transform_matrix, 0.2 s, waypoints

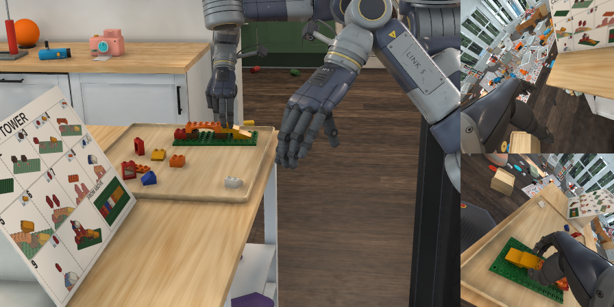R 345 -360 60, 0 0 -100, 35 94 0, 33, tips 15 23 124, 24 71 125, 7 71 125, -10 42 56, -22 42 51. L 369 344 232, 0 0 -100, -91 -42 -1, 96, tips 15 12 123, 21 -106 124, 4 -106 125, -13 -107 122, -28 -104 102. Base. Camera 714 1312 617, -20 -91 -36, -97 23 -4
right matrix: -0.936 0.352 0.005 0.345 0.352 0.936 -0.005 -0.360 -0.006 -0.003 -1.000 0.060; gripper: 0.033; thumb: 0.015 0.023 0.124; index: 0.024 0.071 0.125; middle: 0.007 0.071 0.125; ring: -0.010 0.042 0.056; little: -0.022 0.042 0.051
left matrix: 0.423 -0.906 0.005 0.369 -0.906 -0.423 0.002 0.344 0.000 -0.005 -1.000 0.232; gripper: 0.096; thumb: 0.015 0.012 0.123; index: 0.021 -0.106 0.124; middle: 0.004 -0.106 0.125; ring: -0.013 -0.107 0.122; little: -0.028 -0.104 0.102
base: 0.000 0.000 0.000

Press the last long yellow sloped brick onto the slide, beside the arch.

right matrix: -0.936 0.352 -0.003 0.345 0.352 0.936 -0.002 -0.360 0.003 -0.003 -1.000 0.085; gripper: 0.046; thumb: 0.015 0.016 0.124; index: 0.024 0.077 0.125; middle: 0.007 0.077 0.125; ring: -0.010 0.040 0.061; little: -0.022 0.040 0.054
left matrix: 0.423 -0.906 0.005 0.369 -0.906 -0.423 0.002 0.345 0.000 -0.005 -1.000 0.232
